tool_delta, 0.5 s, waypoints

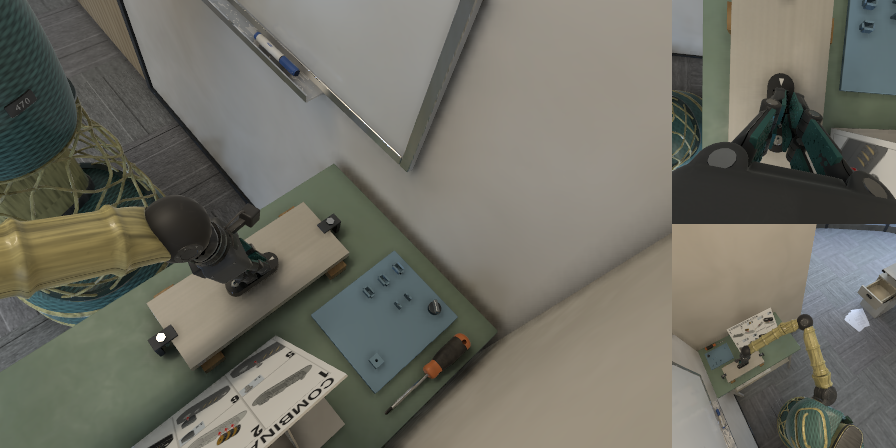R -77 730 314, 34 92 18, 48 0 -88, 8. Base. Camera 1595, 8 87 49, 100 -10 0

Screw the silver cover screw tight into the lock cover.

R497506502486500535499 B500500500
